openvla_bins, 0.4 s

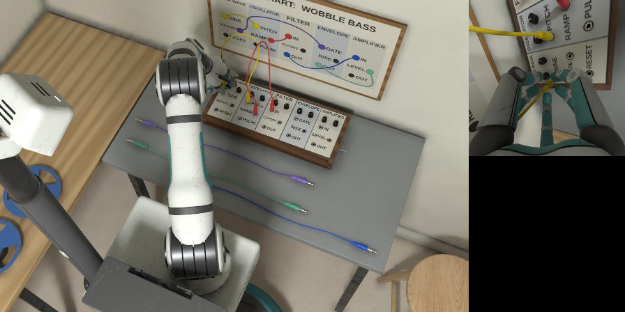R -35 -236 1755, 36 20 91, -93 11 35, 32, tips 0 -24 147, 23 -7 147, 14 19 147, -14 20 147, -23 -7 147. Base. Camera 2347, -3 -48 -88

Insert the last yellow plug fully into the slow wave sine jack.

128 128 128 126 127 126 52 128 128 128 128 128 128 128 128 128 128 128 128 128 128 128 128 128 128
